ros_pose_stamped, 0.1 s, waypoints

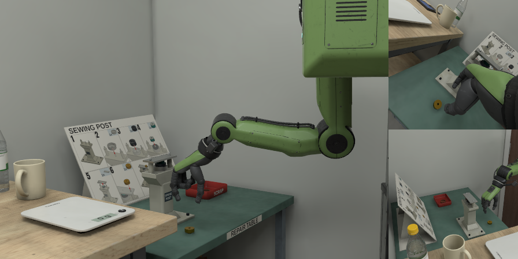R 428 -239 880, 0 -1 -100, 97 -24 0, 29, tips 15 16 124, 15 76 125, 6 44 75, -9 41 66. Base. Camera 161 1093 1265, 18 -97 -14, -98 -18 -2
pose: {position: {x: 0.4280, y: -0.2388, z: 0.8800}, orientation: {x: 0.788, y: 0.616, z: -0.003, w: 0.002}}
gripper: {position: 0.0286}
thumb: {thumb_x: 0.0150, thumb_y: 0.0163, thumb_z: 0.1244}
index: {index_x: 0.0152, index_y: 0.0761, index_z: 0.1253}
middle: {middle_x: 0.0062, middle_y: 0.0436, middle_z: 0.0748}
ring: {ring_x: -0.0095, ring_y: 0.0407, ring_z: 0.0657}
base: {forward: 0.0000, left: 0.0000, turn_left: 0.000}

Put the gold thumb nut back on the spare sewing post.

pose: {position: {x: 0.4240, y: -0.2358, z: 0.8396}, orientation: {x: 0.796, y: 0.605, z: -0.001, w: 0.006}}
gripper: {position: 0.0225}
thumb: {thumb_x: 0.0150, thumb_y: 0.0195, thumb_z: 0.1239}
index: {index_x: 0.0152, index_y: 0.0723, index_z: 0.1248}
middle: {middle_x: 0.0062, middle_y: 0.0436, middle_z: 0.0733}
ring: {ring_x: -0.0105, ring_y: 0.0407, ring_z: 0.0652}
base: {forward: 0.0002, left: 0.0000, turn_left: 0.001}
